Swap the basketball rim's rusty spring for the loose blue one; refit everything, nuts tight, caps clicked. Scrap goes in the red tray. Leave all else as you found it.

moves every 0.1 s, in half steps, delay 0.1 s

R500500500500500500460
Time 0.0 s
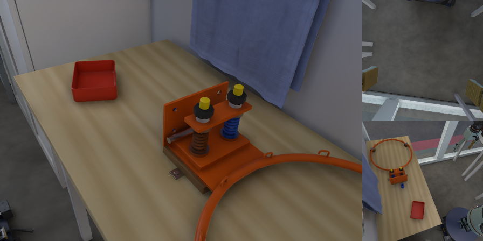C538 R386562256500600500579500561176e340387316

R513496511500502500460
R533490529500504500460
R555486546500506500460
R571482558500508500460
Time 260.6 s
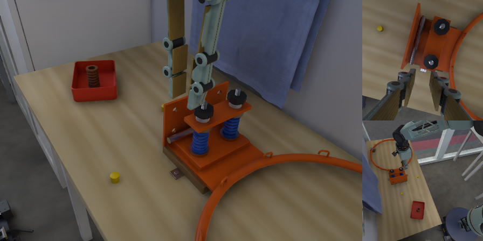C538 R504567360500600500571499429033e407416374

R407544469
R416558473
R427574478
R442586481
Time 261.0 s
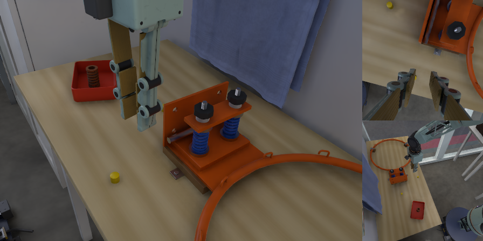C538 R484576353501600500571499430033e400409370

R460594487
R474588492
R488566495
R495542499
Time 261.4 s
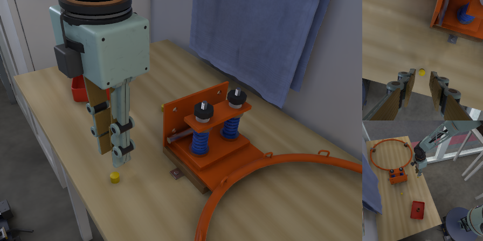C538 R475595350500600500571500429033e405416365

R500518500
R500504500
R500498500
hold
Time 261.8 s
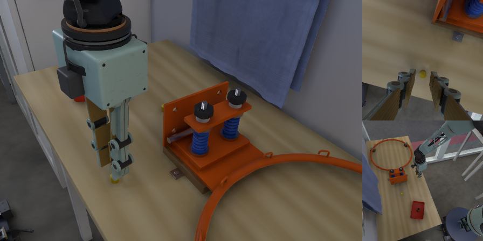C538 R474601350499600500571500429033e408419365

R500504500
R502516499
R502530499
R502534499
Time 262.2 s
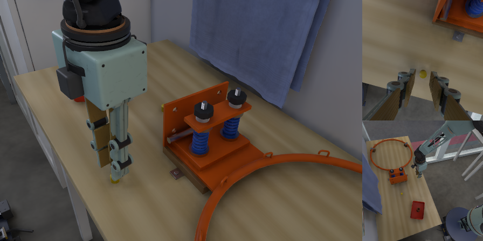C538 R474602350500600500571500429033e409420365

R500528500
R500516500
hold
hold
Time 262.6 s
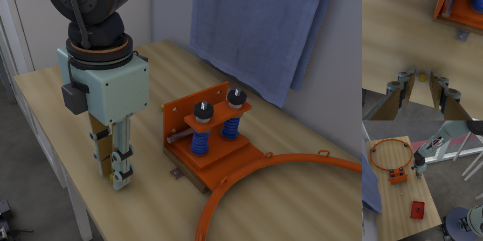C538 R474608350499600500571500429033e412424364

hold
R500500500500500500467
hold
hold
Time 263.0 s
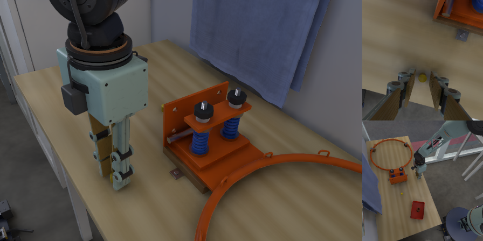C538 R474608350499600500571500429028e412424364

hold
hold
hold
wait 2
R501470502
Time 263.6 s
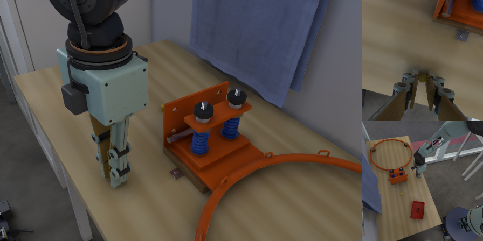C538 R474608350499600500571500429016e412424364

R504436502
R512408505
R525404506
R538402513
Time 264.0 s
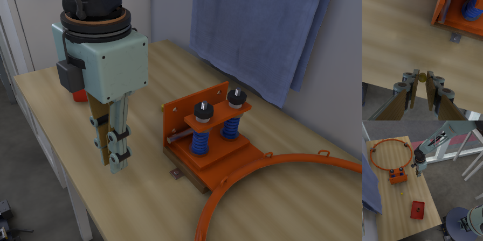C538 R475596350501600499571499429016e406417366

R550406517
R564418522
R578428526
R590444530
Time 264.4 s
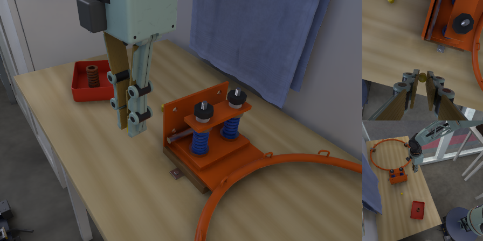C538 R485576354499600500571500429016e402410370

R596458532
R597474533
R590486530
R569500522
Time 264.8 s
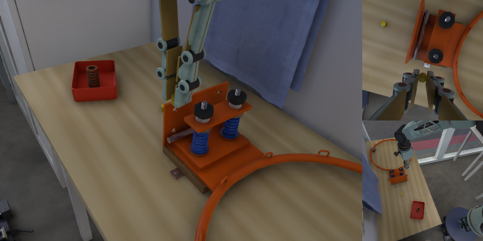C538 R505566360498600500571501429016e408417375

R543508514
R520508507
R505504501
R500502500501500497500
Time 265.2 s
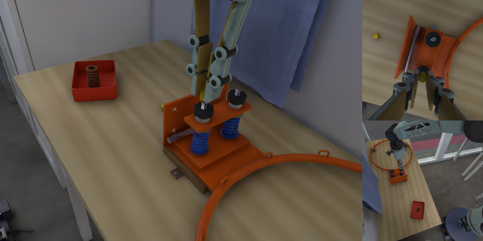C538 R515566364499600500571501429016e414424376

hold
hold
R500504500
R500510500
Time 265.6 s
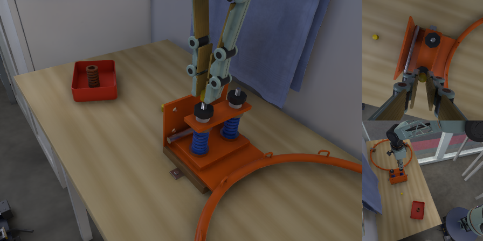C538 R515566363500600500571500429016e413424376

R500514500
R500512500
R500508500
hold
